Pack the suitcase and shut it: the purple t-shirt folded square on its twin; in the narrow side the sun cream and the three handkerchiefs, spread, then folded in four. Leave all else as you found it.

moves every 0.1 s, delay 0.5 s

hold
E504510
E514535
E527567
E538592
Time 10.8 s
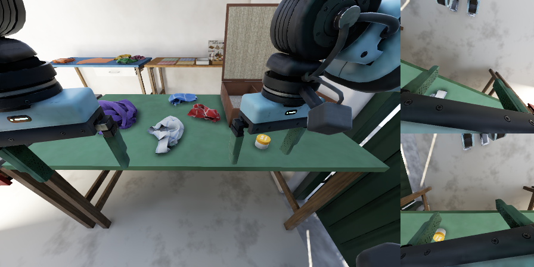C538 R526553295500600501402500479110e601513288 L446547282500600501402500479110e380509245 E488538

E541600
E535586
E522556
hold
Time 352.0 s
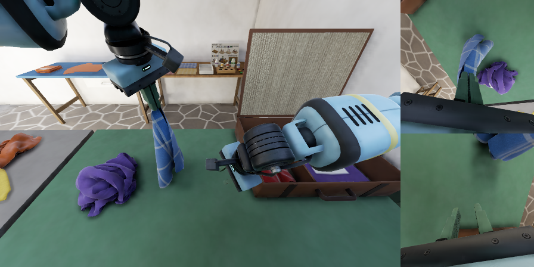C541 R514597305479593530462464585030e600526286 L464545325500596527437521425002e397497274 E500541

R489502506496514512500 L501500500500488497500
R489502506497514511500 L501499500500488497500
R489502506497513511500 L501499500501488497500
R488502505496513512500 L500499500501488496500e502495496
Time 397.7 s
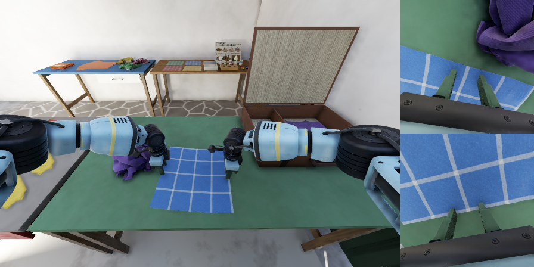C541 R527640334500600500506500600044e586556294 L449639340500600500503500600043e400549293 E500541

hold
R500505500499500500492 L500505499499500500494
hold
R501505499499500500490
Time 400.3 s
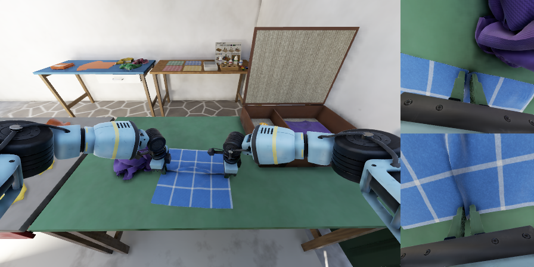C541 R526644335500600501506499600011e585558295 L449643340500600501506499600012e400552293 E500541

hold
R501505499
L499505499499500500500
hold
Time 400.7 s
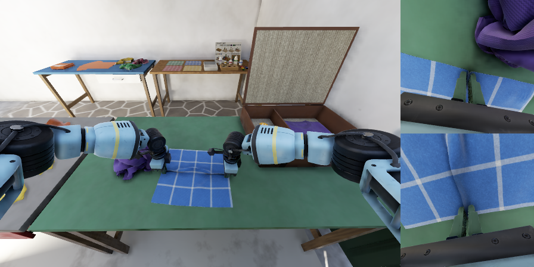C541 R527644335500600501506499600007e585558295 L449643340500600500507500600007e400552294 E500541

R501504499
R501503499 L499504499
L499503499
R501502499
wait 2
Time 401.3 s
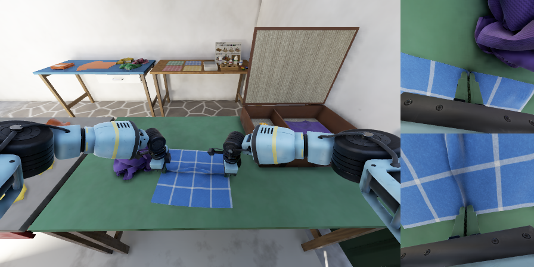C541 R527644334500600501506499600002e585558295 L449643340500600501506499600003e400552293 E500541

R501492500 L499492499
R501480500 L499481498e496486499
R500469500 L500469499e495479499
R500465498 L500465498
R500462498 L500463498
R501461498 L500462498
R501460496e506476497 L501460495e494477495
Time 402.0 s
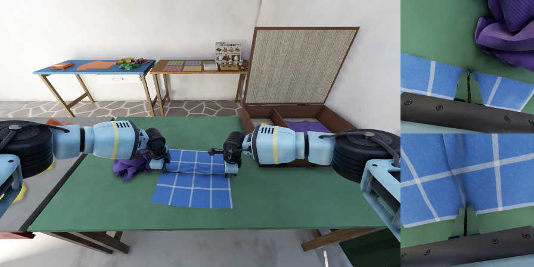C541 R527644334500600500506500600002e586558294 L449643340500600500506500600003e400552293 E500541

R502459494500499499500 L502458492500499501500e494475494
R503456490500498500500 L503456488500498501500e492476492
R504459486499498500500 L502460483499498500500e490477490
R504466485500498500500 L503466481
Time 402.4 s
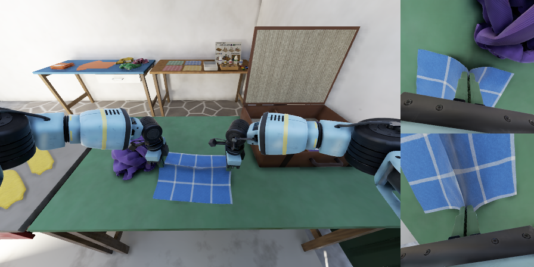C541 R527630334500600500506500600002e589550294 L449629339500600500506500600003e396542291 E500541

R504478482 L503477478499499500500
R504489478499499500500 L504489474499498500500
R504496472498499500500 L504497469498499500500
R505500466497499500500 L504500461498499500500e490495492
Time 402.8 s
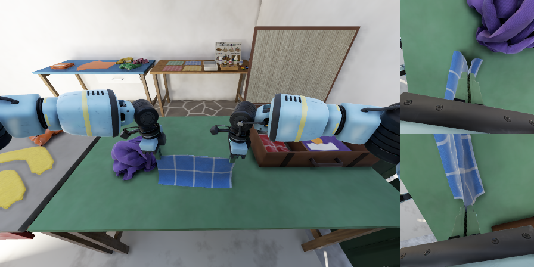C541 R528609331500600500505500600002e593539292 L450609335500600501505499600003e393532289 E500541

R506500460 L505500455498499500500e490492491
R506501455498499500500 L505500451498499500500e493492492
R506501453498498499500 L505501449497499500500
R505500455497499499500e512495491 L505499451
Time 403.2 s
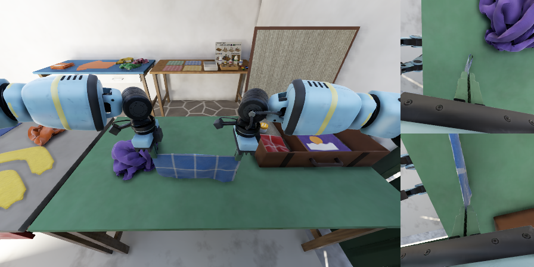C541 R529598323500600500503500600002e598534288 L451598325500600500502500600003e389525285 E500541

R505500457497499500500 L504500453497499500500
R505500462 L504500460
R504502467498499500500 L504502467498499500500e502495499
R503509473497499500500 L503509473497499500500
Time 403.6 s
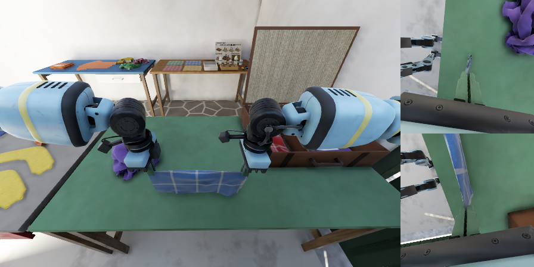C541 R532599306500600498501502600002e605533284 L454598306500600497501503600003e385523281 E500541

R503518478496500500500 L502517477496500500500
R502529481496500500500 L502529480496500500500
R501537484497500500500e498520505 L502537483497500500500
R502539487497500500500e498521504 L502538487497500500500
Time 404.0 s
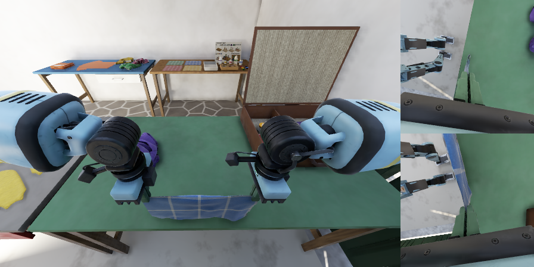C541 R534598287500600495499505600002e610532280 L456598286500600495500505600003e383521279 E500541

R502535493497500500500e498521503 L502535493497500500500
R502530503498500500500e498517502 L502530503498500500500
R502525514498500500500 L502525513498500500500
R501520525 L503520525
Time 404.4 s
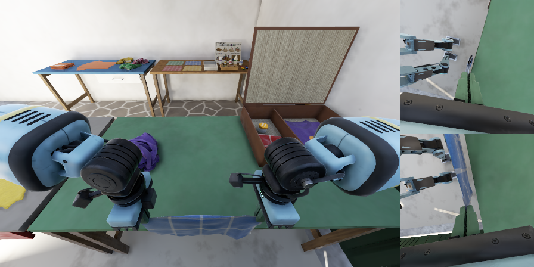C541 R535604278500600491499509600002e611537280 L457603277500600491499509600003e385524282 E500541

R501519533499500500500 L502520532498500500500
R501518537499500500500 L502518537
R501516539499500500500 L502516539499500499500e510508506
R501514539499500501500 L502514538
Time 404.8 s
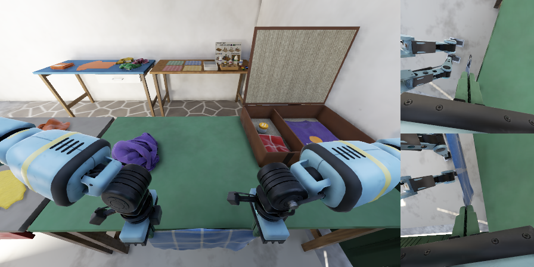C541 R536622274500599486499514599002e610545282 L458621273500599486499514599002e389534287 E500541

R502513538e490504507 L503513538
R502511538e488502508 L503512539
R502511539 L503512539
R501510539 L502510538
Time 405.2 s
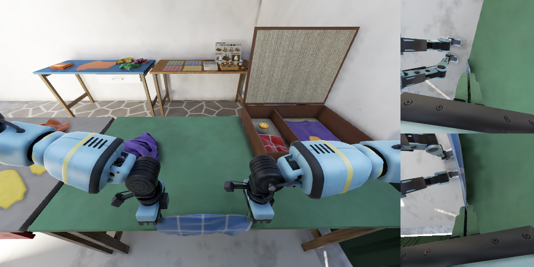C541 R537630287501599483499517599002e608550283 L459630286500599483499517599002e391540289 E500541

R501508536 L501508536
R500507535501500500500 L501507535
R500506533502500500500 L501506533502500500500e515506505
R500506532 L500506531e515505505
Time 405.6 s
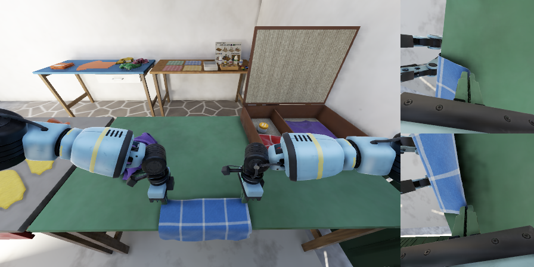C541 R538636303500598482499518598002e603552286 L459635303501598482499518598002e396544291 E500541

R499505530502500500500 L500504530502500500500e514506504
R499504523502500500500 L500504524502500500500
R500501518503500500500 L500501518
R500502509 L500502509
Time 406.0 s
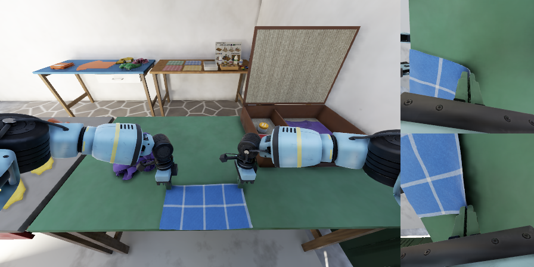C541 R538639318500598482499518598002e597555290 L460638317501598482499518598002e402549294 E500541

L500501503501500500500
L500500500
hold
R500500500500500500510 L500500500500500500510
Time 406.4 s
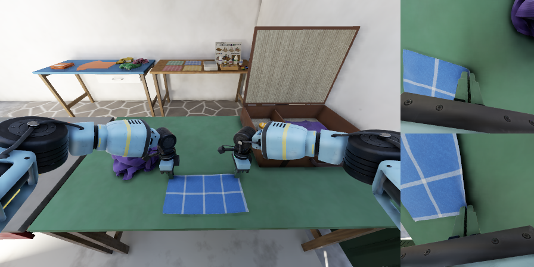C541 R538642332500599485499515599002e590557293 L460641332501599485500515599002e408552296 E500541

R500500500500500500507 L500501500500500500507
hold
R500500500
R500500500500500500509 L500500500500500500509
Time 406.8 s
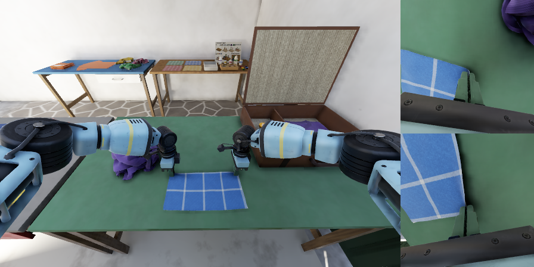C541 R538642335500599486499514599002e589558293 L460641334500599486500514599002e409553296 E500541

R500501501
R500501501500500500511 L500501501500500500513
R500501501
R500501502 L500501502
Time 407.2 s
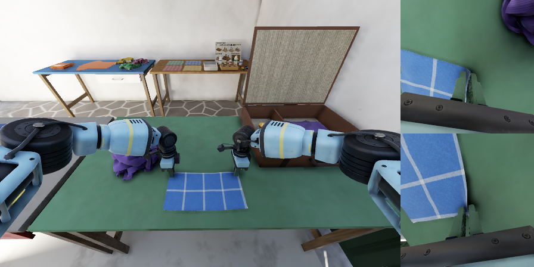C541 R538642335500599486499514599008e589558293 L460641334500599486500514599009e409553296 E500541

R500500506502500500500 L500500506502500500500
R500500511505500500500 L500500510505499500500
R500500516506500500500 L500500516507499500500
R500500519506500500500 L499500519506500500500
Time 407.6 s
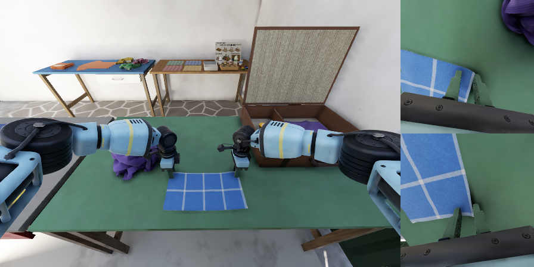C541 R538642335500599486499514599026e589558293 L460642334500599486500514599027e409553296 E500541

R500500517506500500500 L499500517506500500500
R500499513506499500508 L499499513506500500504
R498493506505494500500 L498495508505497500500e499492500
R495486500504488500509 L497489504503494500505
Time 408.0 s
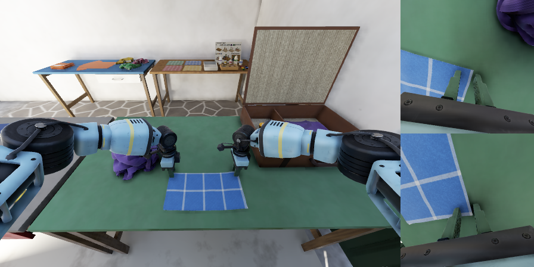C541 R538642338500599490499510599026e588558293 L460642337501599490499510599027e409553296 E500541

R492478497503485500500 L496480502502492500500
R489474494502485500508 L495475501502492500505
R487474494502485499500 L494472501503493500500
R486479493502484499500 L493473501502492500500
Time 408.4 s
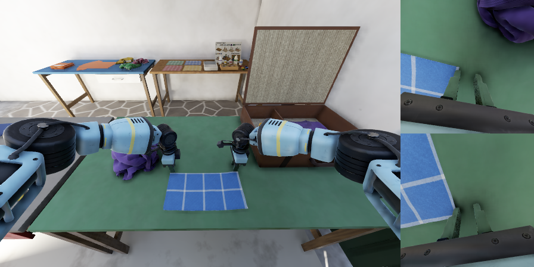C541 R538642344500600498499502600027e587558294 L459642343500600498499502600028e410553296 E500541

R486487493501483500500 L492475500501489500500e490482496
R486493492500482500504e495493503 L491477498501487500500e489482495
R485496490499482500500 L489478496500486499500e487484494
R483496488499482499500 L487477495500486499503
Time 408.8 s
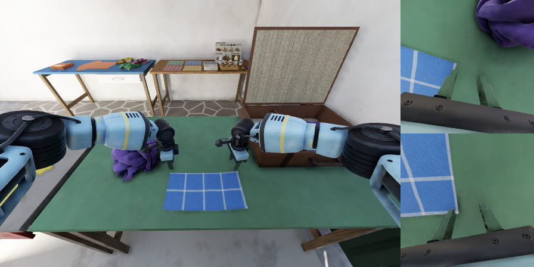C541 R534634344500600503478497598050e588553294 L457634345500600503488497599041e407547296 E500541

R482497487499481499500 L486477493500486499500
R481497486499481500504 L486477492500486499500
R481497485499482500500 L485477492500486499500
R481498484499482500500 L484478491501486499503
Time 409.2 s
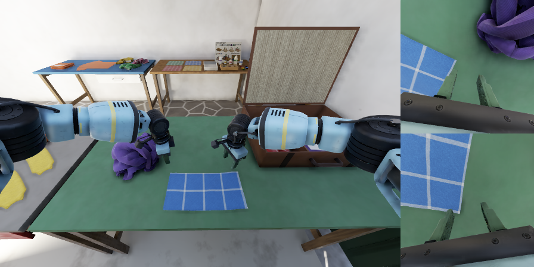C541 R528627341500600505454495589054e587549294 L454623345500600506473494596041e402539294 E500541

R482498485500482500500 L483479489501486500500
R482498485500482500504 L484480489500486500500e484485486
R482498485499481499500 L485481490500486499500e485486486
R484499486499481499500 L485482491500486499500e485489486
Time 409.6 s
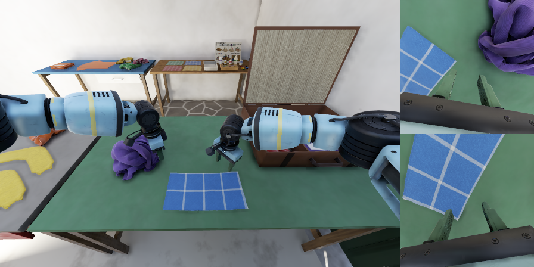C541 R521626335499600503431497572058e584547296 L448612342501600506453495588044e395533290 E500541

R485499487499482500500 L486486491500486499500e487492488
R487499489499482500504 L488487491500486499504
R489500490499482500500 L490490492500485499500
R491499493500483500500 L492490495501486499500
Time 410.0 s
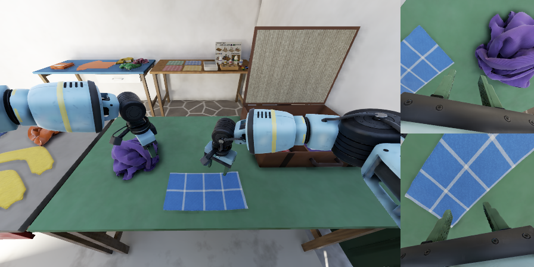C541 R513625329499600503416498554062e580547297 L442604338500600508437494578047e387527284 E500541

R496501495500489500500 L495496497500492500500
hold
hold
R500500501
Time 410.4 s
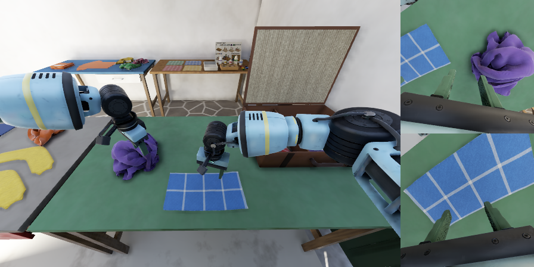C541 R506624323500600501403500524066e576547298 L436596333501600508420495560050e381523278 E500541

hold
hold
L500500500
hold
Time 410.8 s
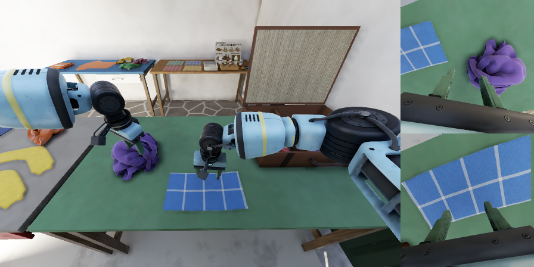C541 R503624320500600501400500508066e574547298 L433594331500600509413496549051e379522276 E500541

hold
R497508497500498500500
R494517493500497500500e492506501
R493524491500496500500
R493525493500496500500
R494527493499496500500
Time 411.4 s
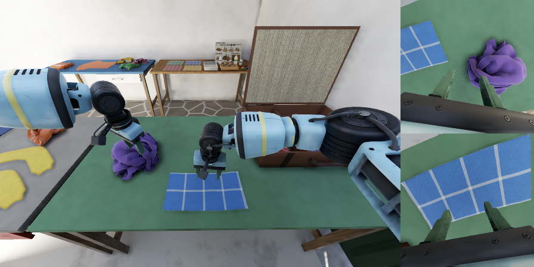C541 R503624321500600501400500508066e574547298 L433594331500600509413496549051e379522276 E500541

R496523495500497500500
R498520497
R499517499
R500514500
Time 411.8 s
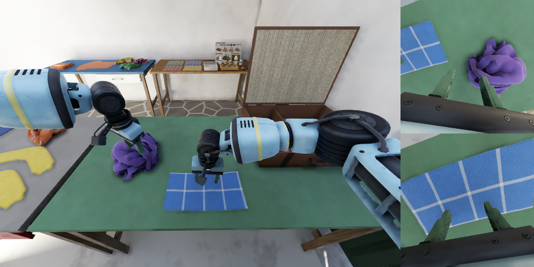C541 R501630319500600501400500504066e572550299 L433594331500600509413496549051e379522276 E500541

R500510500
R500506500
R500506500500499500490
R500506500500499501490
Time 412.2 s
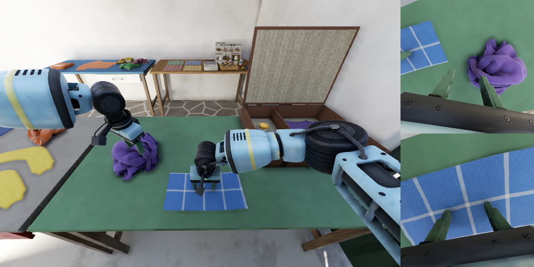C541 R500640316500600500400500500066e569556298 L433594331500600509413496549051e379522276 E500541

hold
hold
R501506499499500501493
hold
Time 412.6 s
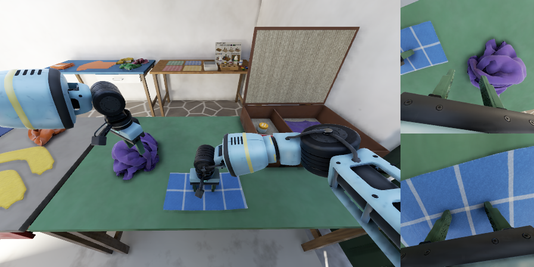C541 R499644317501600500400501500067e567558299 L433594332500600509413496549051e379522276 E500541

R500506499499500501492
hold
R500506499500500501492
hold
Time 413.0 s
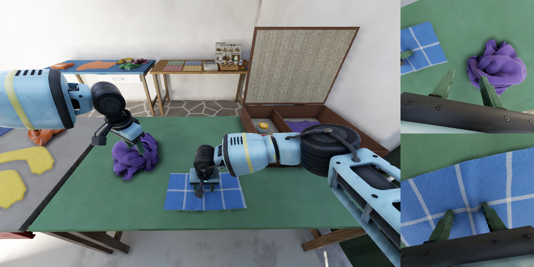C541 R499644317501600501400501499057e567558299 L433594331500600509413496549051e379522276 E500541

R500506499499500501492
hold
R500506499499500501491
hold
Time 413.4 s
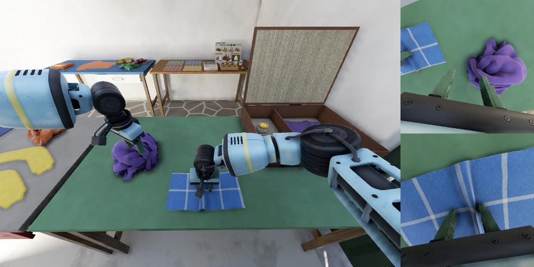C541 R499644317501600500400501499043e567558299 L433594331500600509413496549051e379522276 E500541

R501506499500500500491
hold
R502506499499500500493
hold
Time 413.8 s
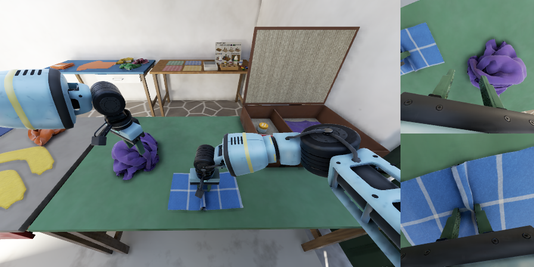C541 R499644317500600500400500499029e567558299 L433594331500600509413496549051e379522276 E500541

hold
hold
hold
hold
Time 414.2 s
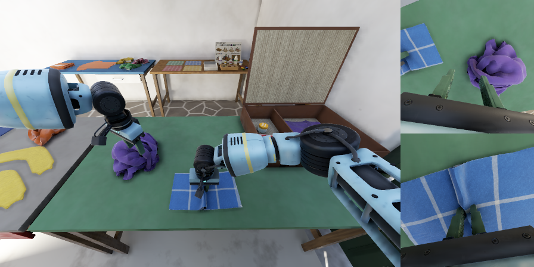C541 R499644317500600501400500499014e567558299 L433594331500600509413496549051e379522276 E500541

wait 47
R503505500
hold
R503504500
R503503500
hold
hold
hold
hold
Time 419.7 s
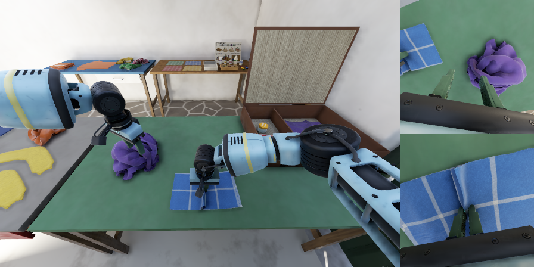C541 R499644317500600500400500499008e567558299 L433594331500600509413496549051e379522276 E500541

hold
R502497499
R502491499
R500484500500500500495
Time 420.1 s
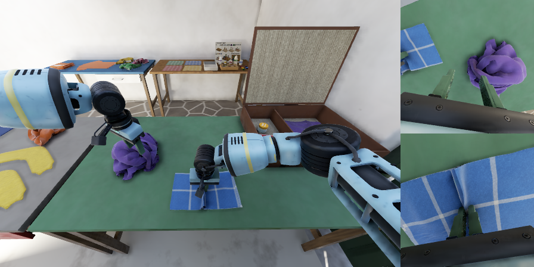C541 R499644316500600500400500499007e568558299 L433594331500600509413496549051e379522276 E500541

R500481500
R500482500
R500486500
R500492500
hold
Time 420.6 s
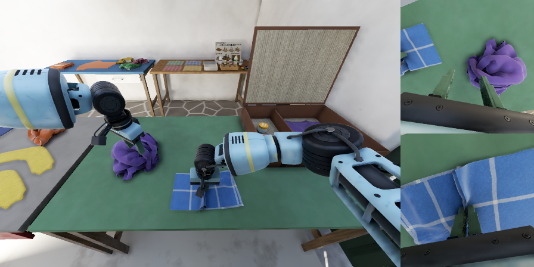C541 R499643316500600500400500499006e568557298 L433594331500600509413496549051e379522276 E500541

hold
hold
hold
hold
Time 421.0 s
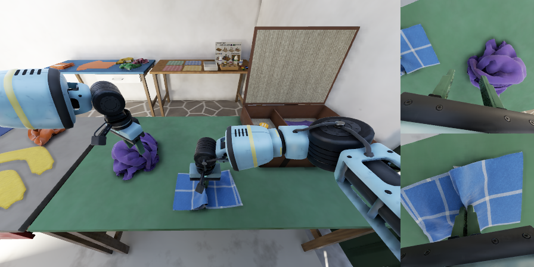C541 R499635316500600500400500499003e570553299 L433594331500600509413496549051e379522276 E500541

R500501500
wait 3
R500488500500505500500 L498498491500495500500
R501474500500510500500 L496497482500490499500
R502464500500511500500e508476499 L495495475500488499500
R503461500500511500500 L495496473500489499500
R502463500500512500500 L496496476500489499500
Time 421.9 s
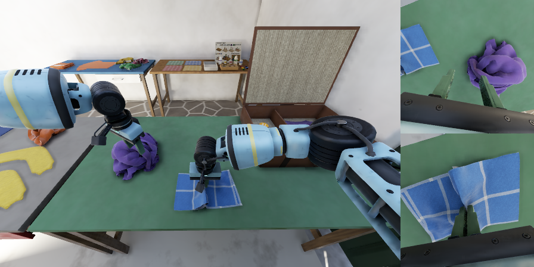C541 R499634316500600500400500499003e570553299 L433594331500600509413496549051e379522276 E500541

R503469500499512500500 L497498480499489499500
R504476500500514500500 L498498486500492500500
R505481499500516499500 L499500489500495500500e498496495
R505484498500517500500 L500501491499496499500
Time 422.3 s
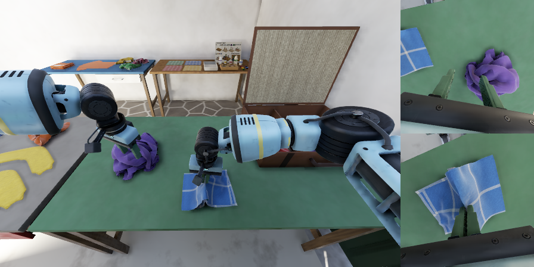C541 R500623316500600500401500512003e572547299 L432593323500600509407497537051e375521272 E500541

R506485498499517500500 L500500493500497499500
R508486497499517500500 L500500493500497500500
R508486496500517500500 L500500493500497500500
R509487496500517500500 L500500494500497500500
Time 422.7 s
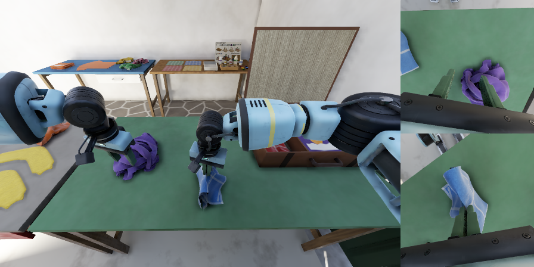C541 R502610316500600500405500532003e575539298 L431592315500600509403497524051e371521267 E500541

R509487496500517499500 L500500494500496500500
R510488495500517499500e509488495 L500500494499496500500
R510489494500517500500e509489495 L500500495500497500500
R510490494499517500500e510491495 L500500496500497499500
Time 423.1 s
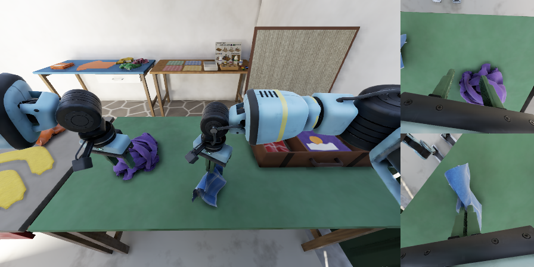C541 R505603315500600500417500556003e578535297 L431592312500600509402498518051e370520265 E500541

R511491495499517500500 L500500496500496499500
R510491495500517500500 L500499496500497500500
R510493494500517500500 L500500496500497500500
R509493495500517500500 L500500497500497500500
